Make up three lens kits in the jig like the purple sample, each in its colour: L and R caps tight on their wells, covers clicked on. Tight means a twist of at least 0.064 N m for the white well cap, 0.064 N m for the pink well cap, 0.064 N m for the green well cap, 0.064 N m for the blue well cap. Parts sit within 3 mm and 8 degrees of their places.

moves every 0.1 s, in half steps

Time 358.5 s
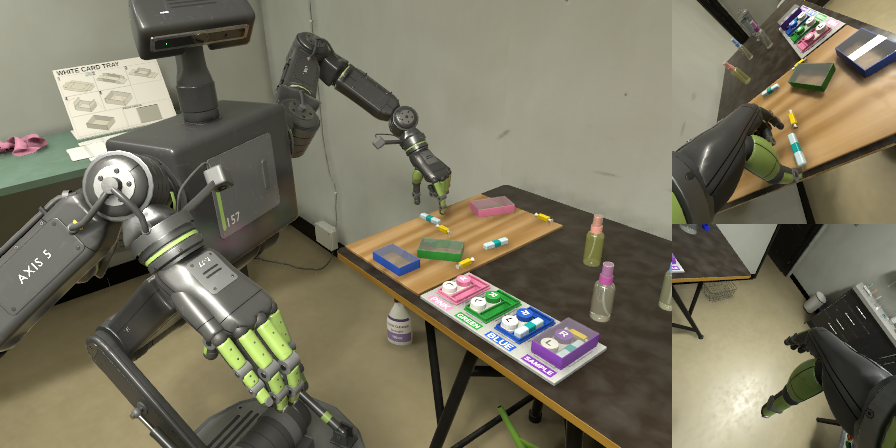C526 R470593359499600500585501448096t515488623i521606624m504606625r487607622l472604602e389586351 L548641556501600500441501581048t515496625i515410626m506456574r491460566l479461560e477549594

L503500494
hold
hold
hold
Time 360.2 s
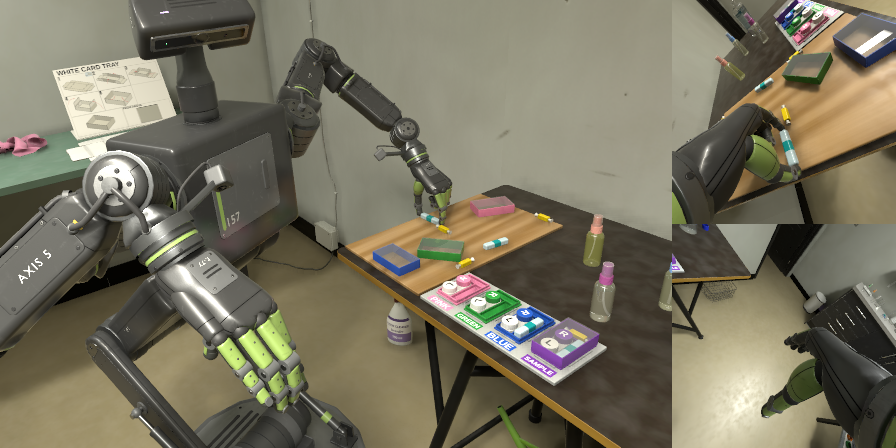C526 R470593359499600500585501448096t515488623i521606624m504606625r487607622l472604602e389586351 L548649555501600500441501581041t515492625i515415626m506456575r490460566l478461560e481553595

Lt501496500i501505500m500500498r500500499l501500499
Lt501494500i501507500m500500497r500500497l501500497
Lt501492500i501508500m500500497
Lt500492500m500500497r500500497l501500497
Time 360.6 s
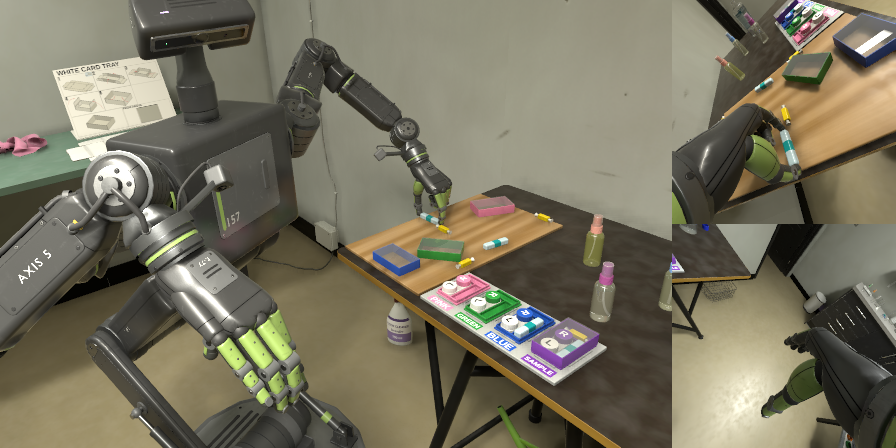C526 R470593359499600500585501448096t515488623i521606624m504606625r487607622l472604602e389586351 L548649555501600500441501581040t515491624i515416626m506456572r490460563l479461557e481553595

Lm500500497r500500497l501500498
Lm500500497l501500498
Lm500500497r500500497l500500498
hold
Lt501492500i500507500m500500497r500499498l500499498e493514504
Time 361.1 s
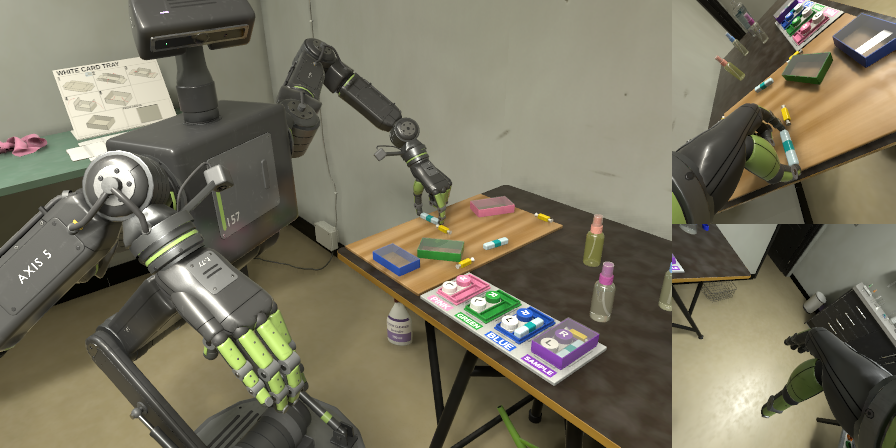C526 R470593359499600500585501448096t515488623i521606624m504606625r487607622l472604602e389586351 L548649555501600500441501581040t515491624i516416626m506456567r490460560l479460554e481553595

Le483526509
Le479534510
Lt501493500m500499499r500499499l500499499e480532509
L500500497e477534509
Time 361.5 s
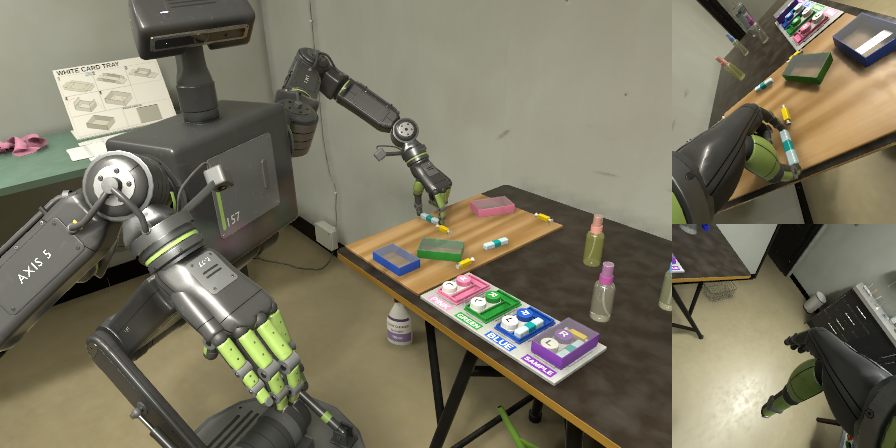C526 R470593359499600501585501448096t515488623i521606624m504606625r487607622l472604602e389586351 L548649555501600500441501581040t516491625i515416626m506456565r490459558l478459553e477560597

Le482538507
Le476540507
Le477542506
Le479544504
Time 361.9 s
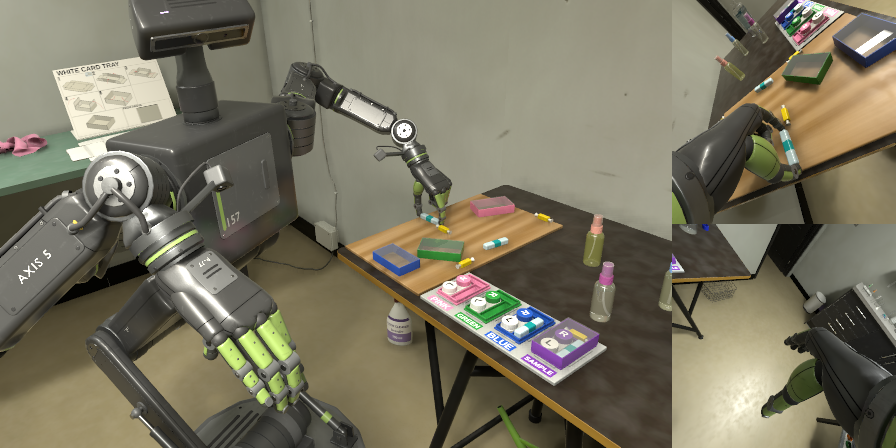C526 R470593359499600501585501448096t515488623i521606624m504606625r487607622l472604602e389586351 L548649555501600500441501580040t516491625i515416626m506455565r490459558l478459552e472568598

Le480546503
Le482550499
L501492499
L501484499e489512500
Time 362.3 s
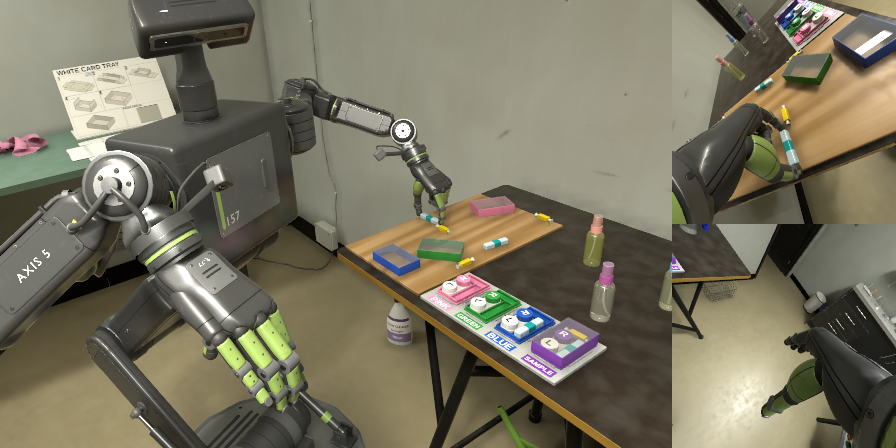C526 R470593359499600500585501448096t515488623i521606624m504606625r487607622l472604602e388586351 L548648555501600500441501580040t516491625i515416626m506455565r490459558l478459552e468577598

L501472499
L500460497
L501452493
L504452487499496501500
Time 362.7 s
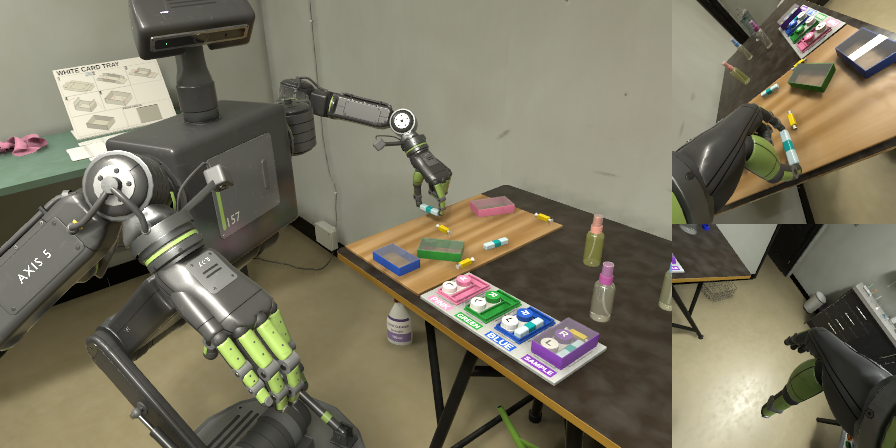C526 R470593359499600500585501448096t515488623i521606624m504606625r487607622l472604602e389586351 L548642555501600500441501580040t516491625i515416626m506455565r490459558l478459552e466576598

L505462466499486501500
L510472439501474501500e516482501
L512484419501466501500e534484500
L514494412500462500500e545492500
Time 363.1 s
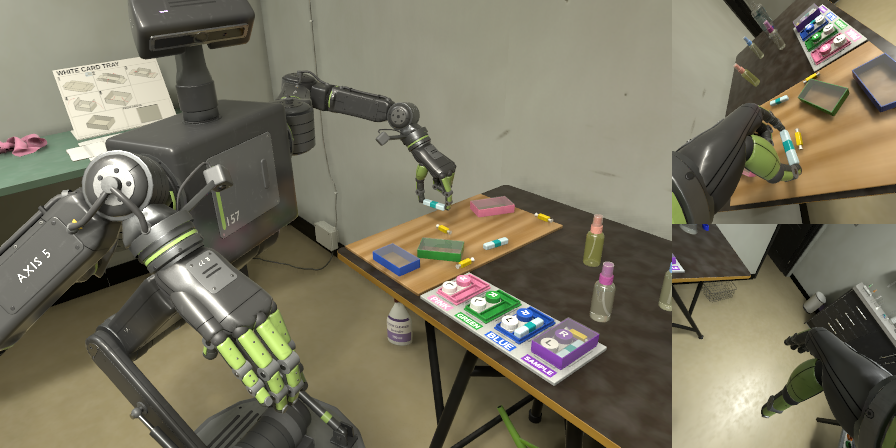C526 R470593359499600500585501448096t515488623i521606624m504606625r487607622l472604602e388586351 L550634544500600501428500569040t516491625i515416626m506455565r490459558l478459552e470572598

L512500408499462501500e559516500
Re500502500 L514500404499460501500e578544493
L516500398500454500500e603554481
L519498395501452499500e633536465
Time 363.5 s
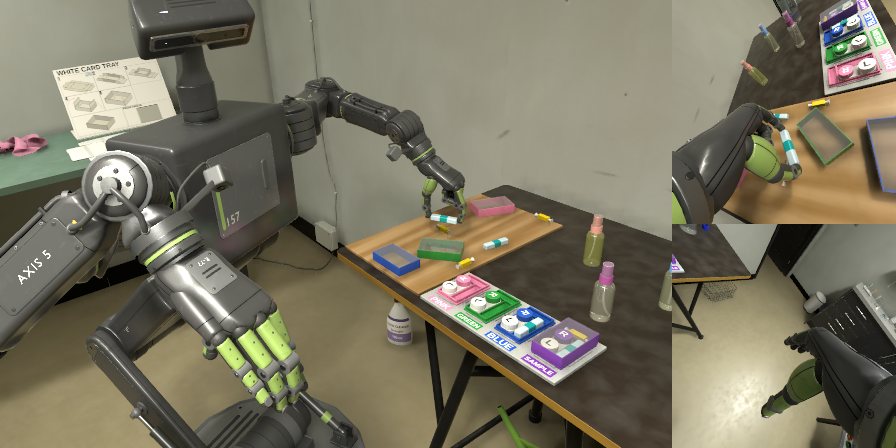C526 R470593359500600501585501448096t515488623i521606624m504606625r487607622l472604602e389586351 L552635523499600500411499545040t516491625i515416626m506455565r490459558l478459552e487580596

L519496395501452499500e655496446
L518498397501452499500t499493500r500499499
L518498397500454497500
L516500395500454500500
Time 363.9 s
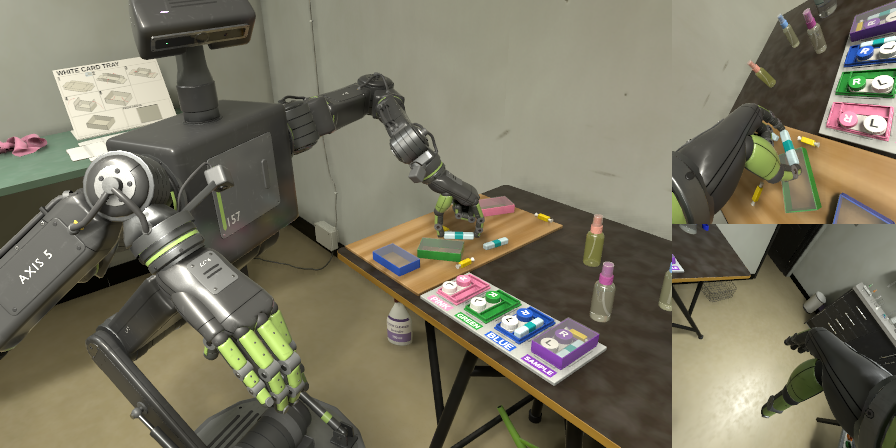C526 R470593359499600500585501448096t515488623i521606624m504606625r487607622l472604602e389586351 L556634501501600501401501513040t515491625i515416626m506455565r490458557l478459552e521574580

L515500391500452500500
L516500384500448500500
L516502378500446500500
L515510377500448500500e556496319
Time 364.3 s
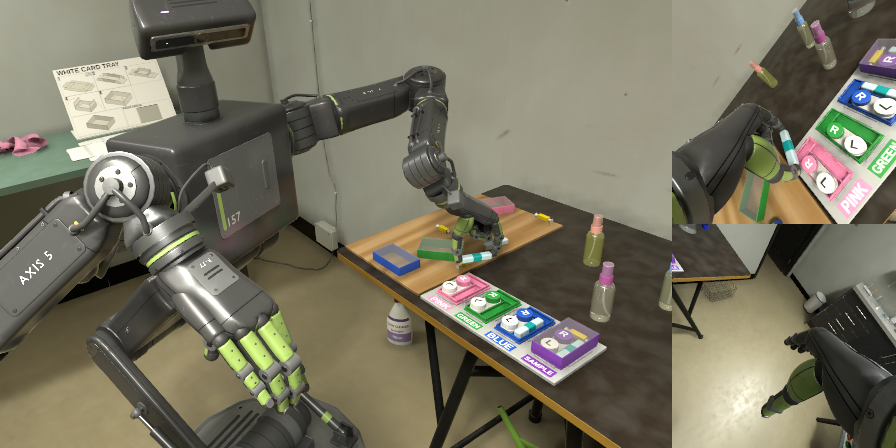C526 R470593358499600500585501448096t515488623i521606624m504606625r487607622l472604602e389586351 L560635477500600501403500475040t515491625i515416626m506455565r490458557l478459552e545567544

L511520384499452499500e532508337
L508524407499460499500
L505524435499472499500
L505522463499484499500
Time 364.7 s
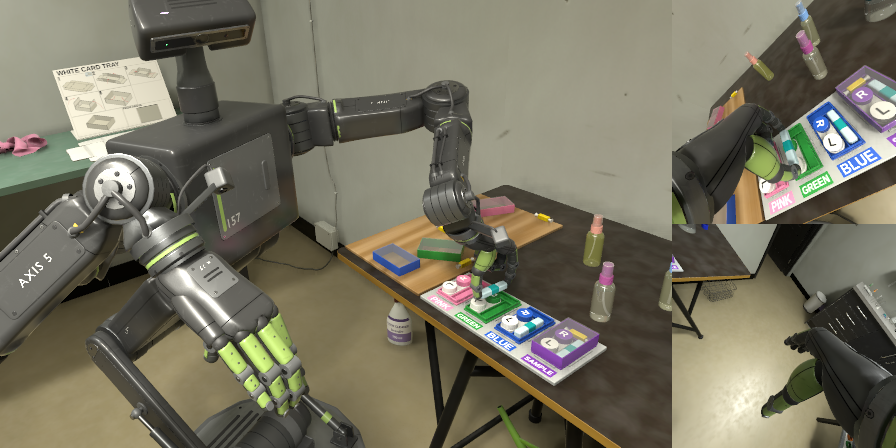C526 R470593358499600501585501448096t515488623i521606624m504606625r487607622l472604602e389586351 L562639458500600501414500449040t515491625i515416626m506455565r490458557l478459552e549570515

L503520486500492500500
L500512497
L500506500
hold
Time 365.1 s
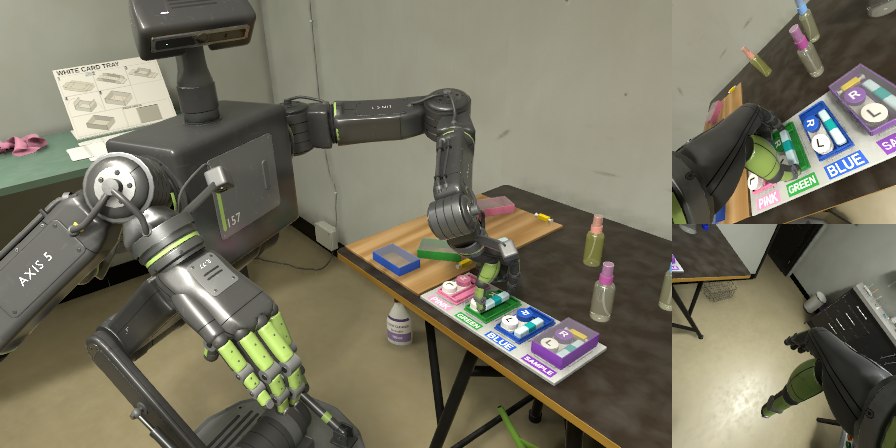C526 R470593358499600501585501448096t515488623i521606624m504606625r487607622l472604602e389586351 L562643454500600501417500444040t515491625i515416626m506455565r490458557l478459552e549572512

L500500503t501493500
hold
hold
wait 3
L499496504
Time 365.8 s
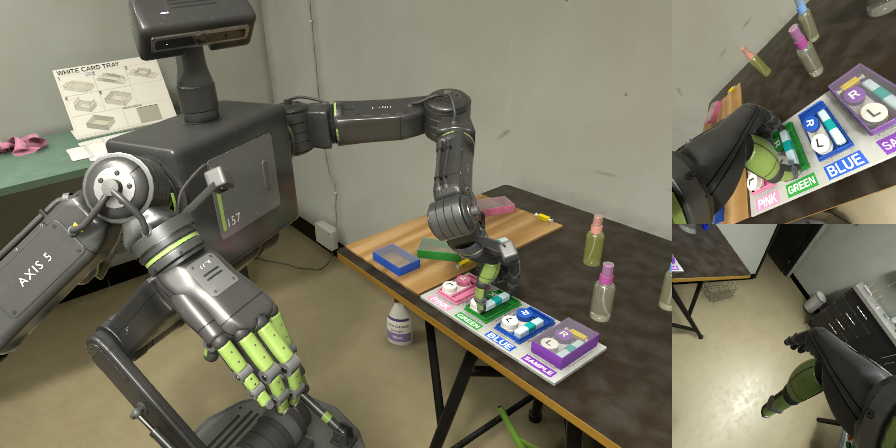C526 R470593358499600501585501448096t515488623i521606624m504606625r487607622l472604602e389586351 L562643454500600501417500445040t515491625i515416626m506455565r490458557l478459552e549573512

hold
L499498504
hold
hold
L501500501499502499500
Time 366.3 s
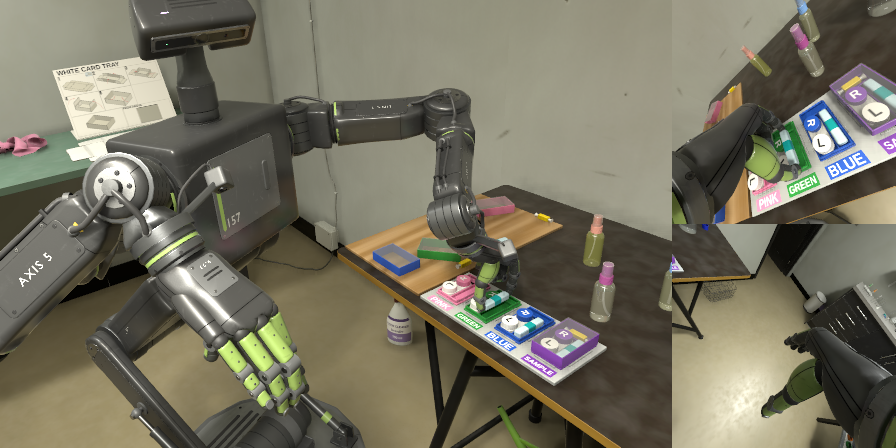C526 R470593358499600501585501448096t515488623i521606624m504606625r487607622l472604602e389586351 L562643455500600501417500445040t515491625i515416626m506455565r490458557l478459552e549573512

L503500500
L501502499499502499500
L500504500
L499508501
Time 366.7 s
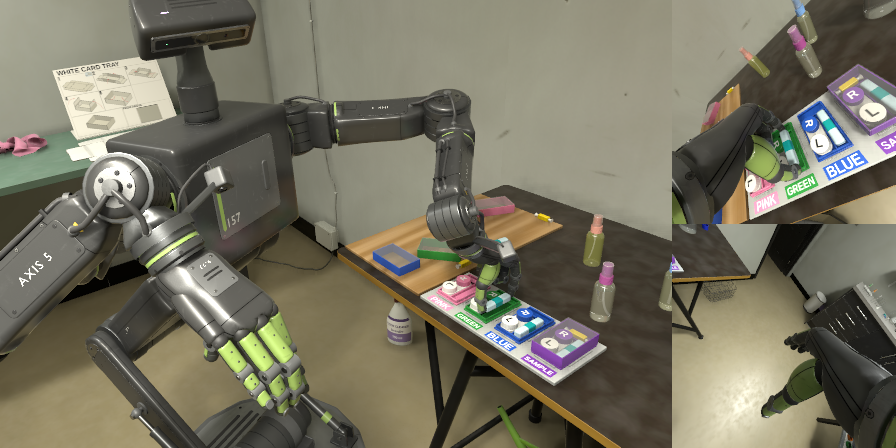C526 R470593358499600501585501448096t515488623i521606624m504606625r487607622l472604602e389586351 L563644454501600500416501446040t515491625i515416626m506455565r490458557l478459552e549573512

L500510503
L500510503
L500506503t501494500i500505500
L499502501t500498500i500502500
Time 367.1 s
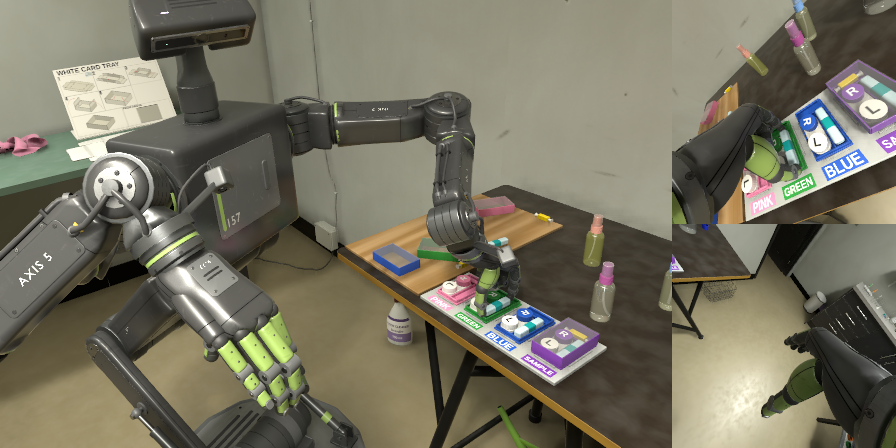C526 R470593358499600501585501448096t515488623i521606624m504606625r487607622l472604602e389586351 L563646454501600500416501446040t515491625i515416626m506455565r490458557l478459552e549574512

Lt500501500i500499500
Lt500503500i500497500
hold
hold
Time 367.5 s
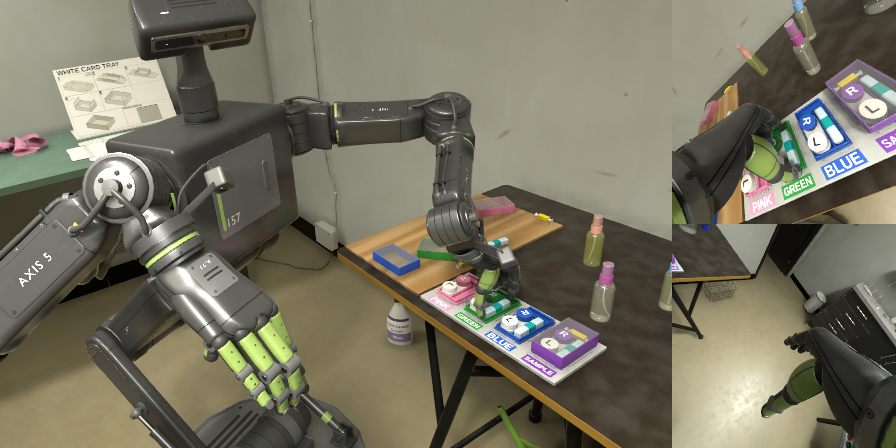C526 R470593358499600501585501448096t515488623i521606624m504606625r487607622l472604602e389586351 L563646454501600500416501446044t516493625i515413626m506455565r490458557l478459552e549574512

Li500499500m500501504r500502502l500501502
Li500499500m500500506r500501504
Lt499501500m500501507l501503504
Lm500500505r500500502
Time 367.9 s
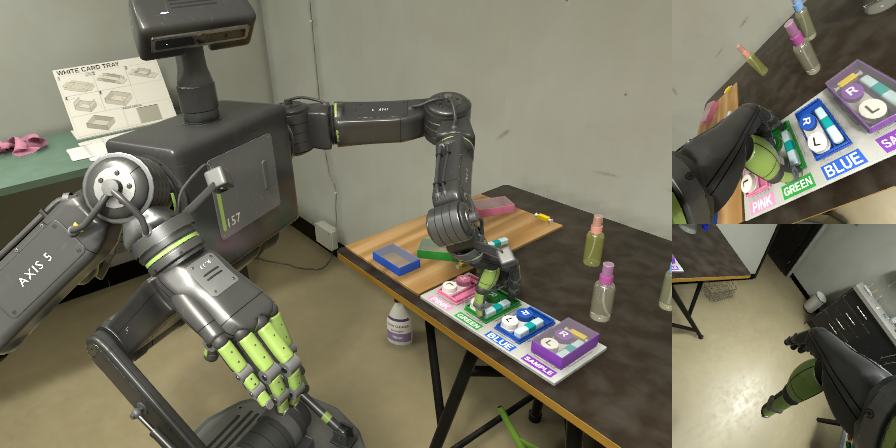C526 R470593358499600501585501448096t515488623i521606624m504606625r487607622l472604602e389586351 L563646454501600500416501446045t516494625i515412626m506456569r490459560l478460554e549574512

Lm500500503r500500502l501502503
Lm500500502r500500502l500500502
L500492503r500500502
L500484503r500500502l500500501
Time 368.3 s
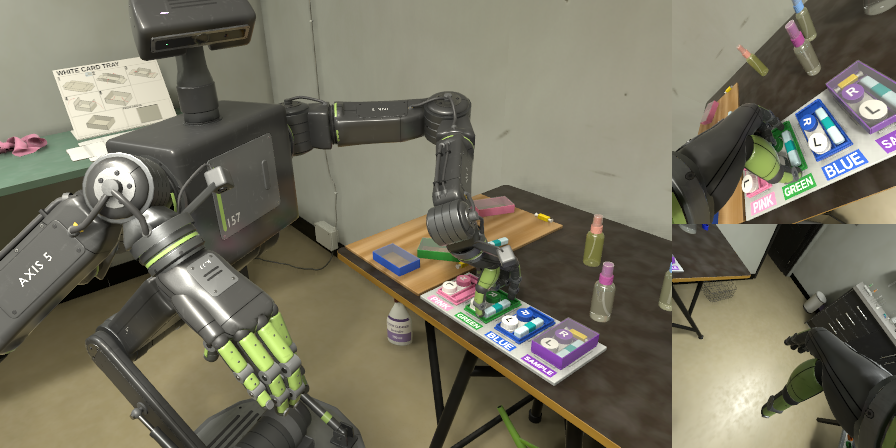C526 R470593358499600501585501448096t515488623i521606624m504606625r487607622l472604602e389586351 L563645454501600500416501446046t515495625i515412626m506456574r490459563l479462558e549574512

L499476501r500500502l500500501
L500470503t500502500i500498500r500500502
L500464508l500499501e500476511
L504464518r500501501e500474520
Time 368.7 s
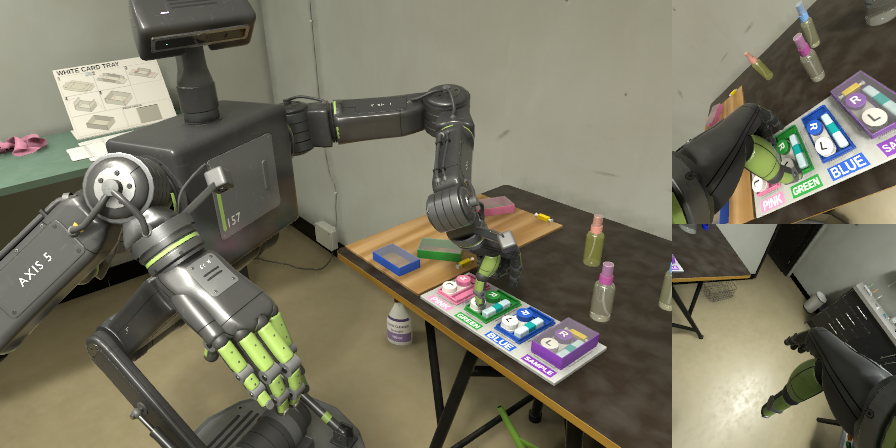C526 R470593358499600501585501448096t515488623i521606624m504606625r487607622l472604602e389586351 L563639455501600500416501446048t515496625i515410626m506456574r490459565l478461559e549571513

L510472547500504500500e500478551
L520480576499506501500
L529490610499508501500
L533496631500510500500
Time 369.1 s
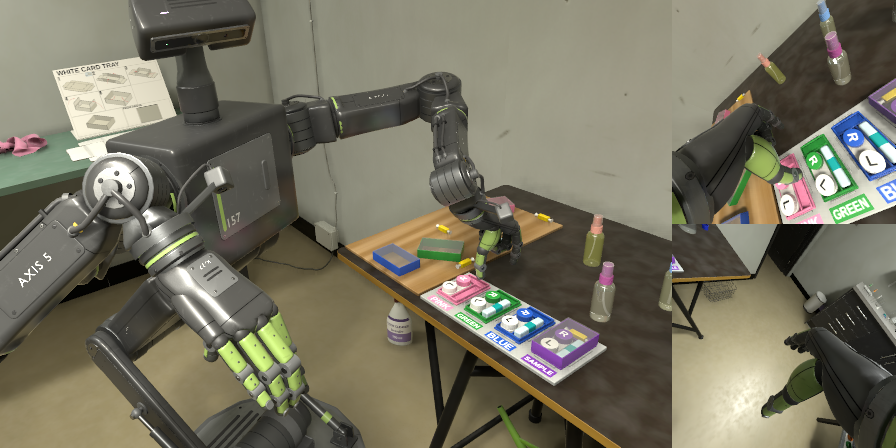C526 R470593358499600501585501448096t515488623i521606624m504606625r487607622l472604602e389586351 L567636469501600499414500449048t515496625i515410626m506456574r490460566l478461559e548568531

L535500641500510500500e460500649
L536500640500510500500e444502645
Re497496500 L533504634500510500500e433512633
L532510627501510499500e427520616
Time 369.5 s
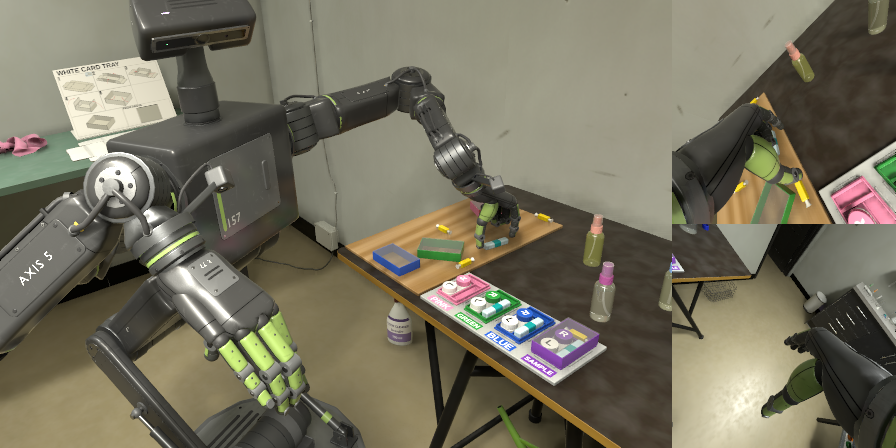C526 R470593358499600501585501448096t515488623i521606624m504606625r487607622l472604602e389586351 L575637502500600499410500457048t515496625i515410626m506456574r490460566l478461559e537569561

L526516605501508499500
L520520579500506500500
L512516548
L506510523
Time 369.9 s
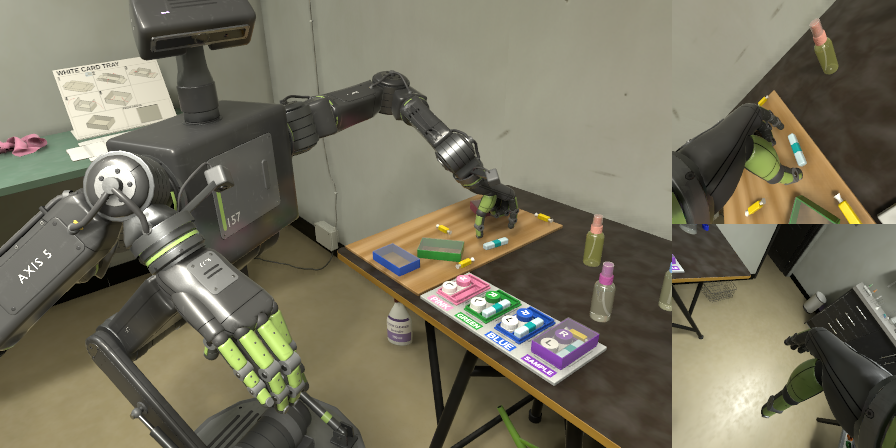C526 R470593359499600501585501448096t515488623i521606624m504606625r487607622l472604602e388586351 L579640517500600499408500461048t515496625i515410626m506456574r490460566l478461559e526573575

L501506507501500499500
hold
hold
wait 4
L500498497
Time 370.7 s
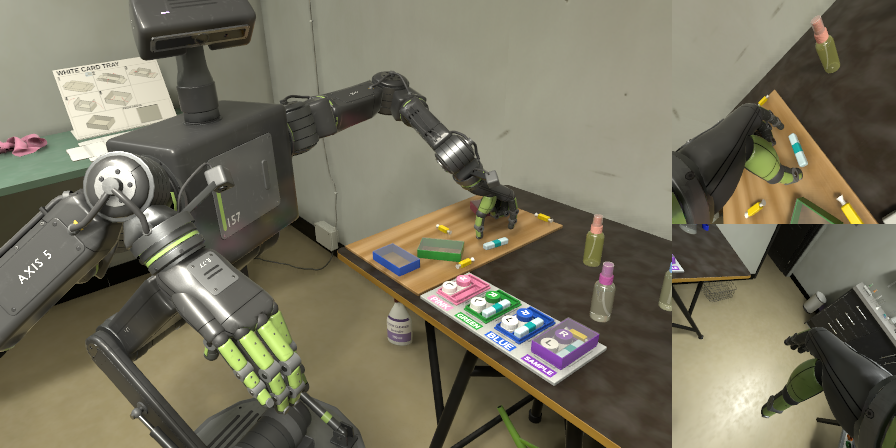C526 R470593358499600501585501448096t515488623i521606624m504606625r487607622l472604602e388586351 L579641518501600500408501461048t515496625i515410626m506456574r490460566l478461559e525573576

hold
hold
hold
L500508500
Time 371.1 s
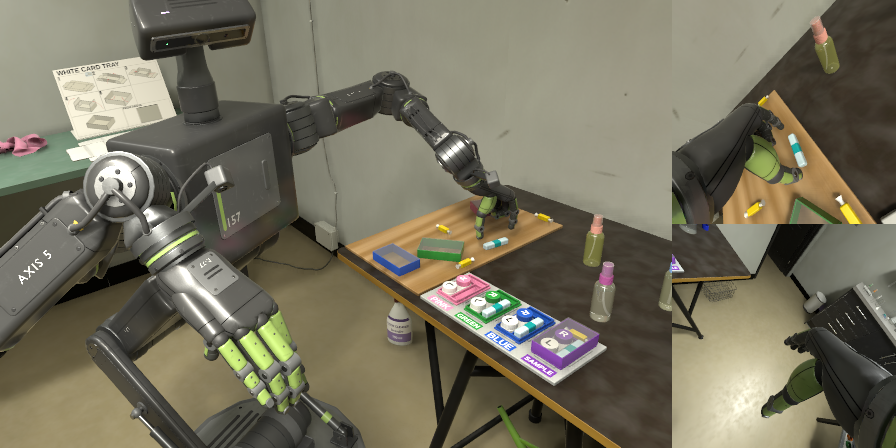C526 R470593358499600501585501448096t515488623i521606624m504606625r487607622l472604602e388586351 L579641517501600500408501461048t515496625i515410626m506456574r490460566l478461559e526573576

L500518500
L500524500
L500526500t500498500i500502500
L500524500t500497500i500503500
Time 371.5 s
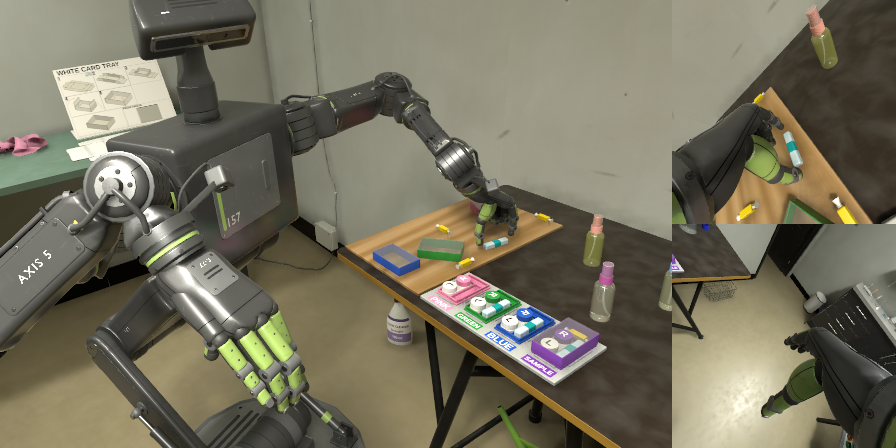C526 R470593358499600501585501448096t515488623i521606624m504606625r487607622l472604602e388586351 L579645517501600500408501461048t515496625i515410626m506456574r490460566l478461559e527574575

L500518500t500498500i500502500
Lt500498500i500502500
Lt500502500i500499500
L500498500t500497500i500503500m500500499
Lm500500501
hold
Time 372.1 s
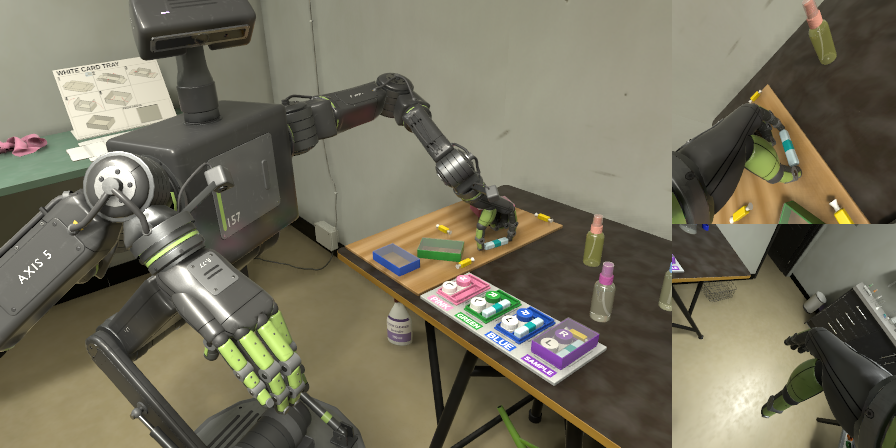C526 R470593358499600501585501448096t515488623i521606624m504606625r487607622l472604602e388586351 L580649517501600500408501461043t515494625i515414626m506456574r490460566l478461559e527574574

Lt500497500i500503500m500500501
Lt500499500i500501500
Lt501495500i501506500m500500497r500499498l501500499
Lt501494500r500500497l501500497
Li500507500m500500497
Lt500493500m500500497r500500497l501500497
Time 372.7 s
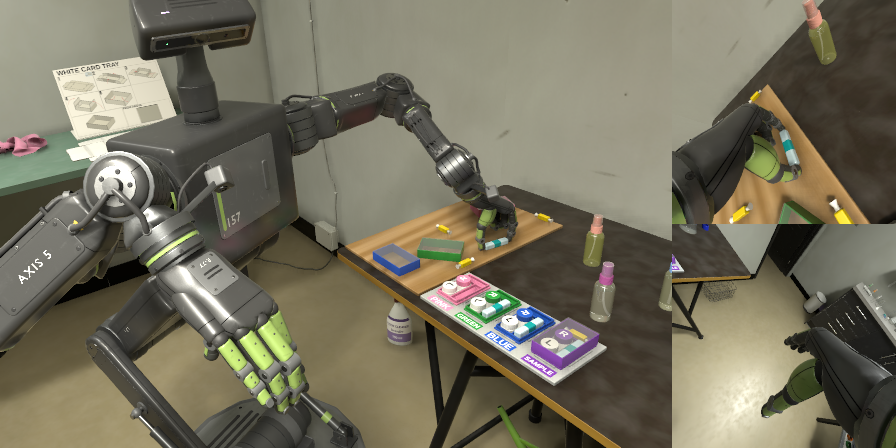C526 R470593358499600501585501448096t515488623i521606624m504606625r487607622l472604602e388586351 L580649517501600500408501461040t515492625i515416626m506456571r490460563l479461556e528574574

Lm500500497r500500497l500500498
Lm500500497l500500498
Lm500500497r500500497l500499498
L500494500
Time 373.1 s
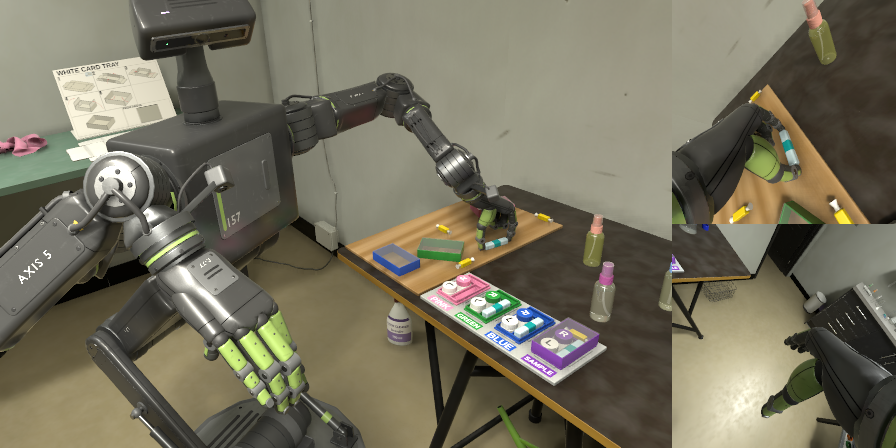C526 R470593358499600501585501448096t515488623i521606624m504606625r487607622l472604602e388586351 L580649517501600500408501461040t515491625i515416626m506456568r491460560l479461554e528574574

L500488500i501506500m500500497r499499498
L499476499l500499499
L499466499
L500460500
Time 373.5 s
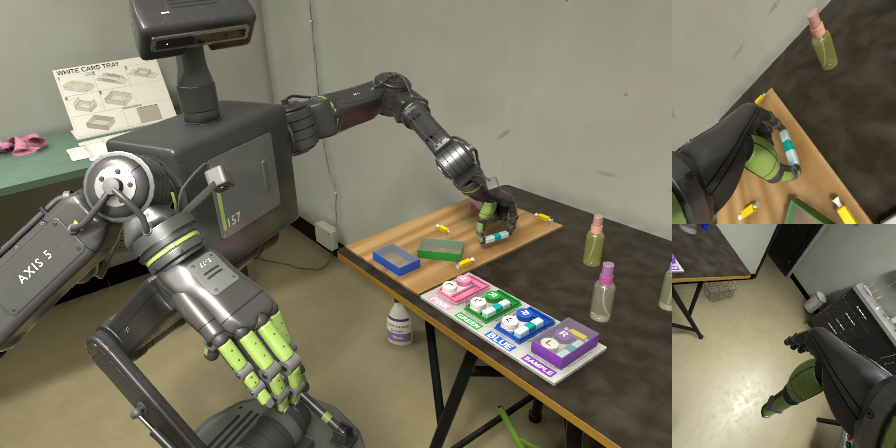C526 R470593358499600501585501448096t515488623i521606624m504606625r487607622l472604602e388586351 L580643517501600500408501461040t515491625i515416626m506456565r490459558l478459553e527574575

L500458500m500499499r500499499
L497462497
L496472493
L487482479500498500500
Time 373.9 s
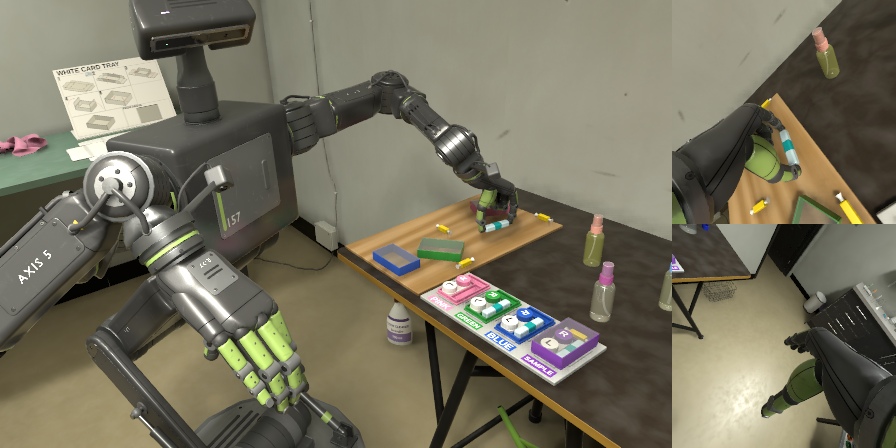C526 R470593358499600501585501448096t515488623i521606624m504606625r487607622l472604602e388586351 L579636516501600500408501460041t515491625i515416626m506455564r490459558l478459553e525573576

L474492455500496500500
L461498431501494501500e548480446
L449500410501492501500e562476421
L443498398500490500500e565478406
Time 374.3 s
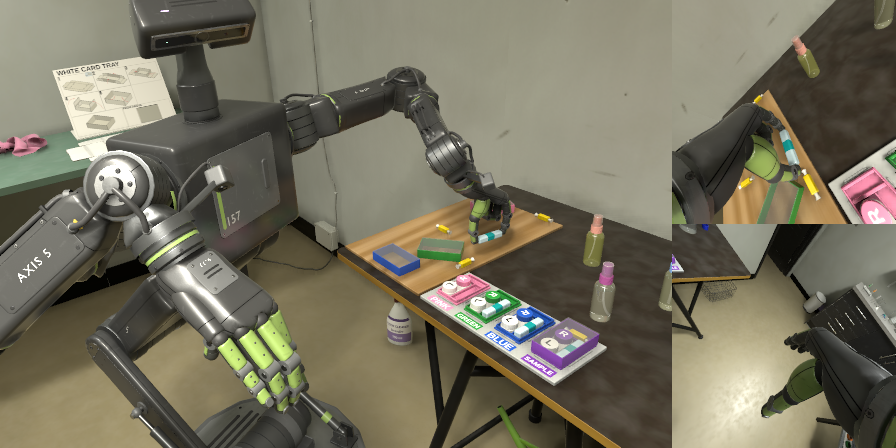C526 R470593358499600500585501448096t515488623i521606624m504606625r487607622l472604602e388585351 L572636503501600500410501457041t515491625i515416626m506455564r490458558l478459553e535570565

L440500396500490500500e562486389
L440502398500490500500e555492382
L442508403500490500500e545500384
L449514415499492501500e531508395
